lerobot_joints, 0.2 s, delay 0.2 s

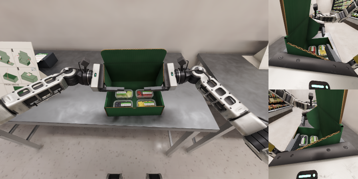R joints 32 34 -34 90 -59 62 -95, 463 -53 168, 3 99 -13, 94 1 35, 89. L joints 46 47 -59 94 -37 46 -107, 461 56 169, 8 -99 -13, -93 -3 -35, 87. Torso joints 428. Base. Head 0 48. Camera 118 0 479, 67 0 -74, 0 -100 0
{"right_j1.pos": 32.0, "right_j2.pos": 34.3, "right_j3.pos": -33.6, "right_j4.pos": 90.4, "right_j5.pos": -59.4, "right_j6.pos": 62.4, "right_j7.pos": -94.9, "right_grip.pos": 81, "left_j1.pos": 45.8, "left_j2.pos": 47.2, "left_j3.pos": -59.3, "left_j4.pos": 93.8, "left_j5.pos": -36.9, "left_j6.pos": 46.3, "left_j7.pos": -107.0, "left_grip.pos": 79, "t1.pos": 428.1, "forward.pos": 0.0, "left.pos": 0.0, "turn_left.pos": 0.0, "pan.pos": -0.1, "tilt.pos": 48.1}

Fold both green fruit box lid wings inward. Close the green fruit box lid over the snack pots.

{"right_j1.pos": 24.8, "right_j2.pos": 33.8, "right_j3.pos": -30.3, "right_j4.pos": 93.6, "right_j5.pos": -61.7, "right_j6.pos": 60.8, "right_j7.pos": -113.0, "right_grip.pos": 78, "left_j1.pos": 37.1, "left_j2.pos": 47.1, "left_j3.pos": -54.6, "left_j4.pos": 97.0, "left_j5.pos": -39.7, "left_j6.pos": 43.8, "left_j7.pos": -124.7, "left_grip.pos": 79, "t1.pos": 427.9, "forward.pos": 0.0, "left.pos": 0.0, "turn_left.pos": 0.0, "pan.pos": -0.1, "tilt.pos": 48.1}
